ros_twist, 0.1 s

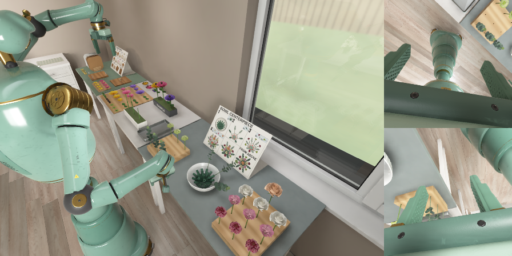R 138 -453 1063, 20 34 -92, -84 54 2, 66. L 486 69 1494, 0 0 -100, 0 -100 0, 110. Base. Camera -317 -873 1816, 70 37 -61, 44 -90 -3

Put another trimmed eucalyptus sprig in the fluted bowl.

right_twist: {linear: {x: 0.156, y: 0.068, z: 0.016}, angular: {x: -0.28, y: -0.03, z: 0.65}}
right_gripper: {position: 0.066}
left_twist: {linear: {x: 0.000, y: 0.000, z: 0.000}, angular: {x: 0.00, y: 0.00, z: 0.00}}
left_gripper: {position: 0.110}
cmd_vel: {linear: {x: 0.000, y: 0.000}, angular: {z: 0.00}}
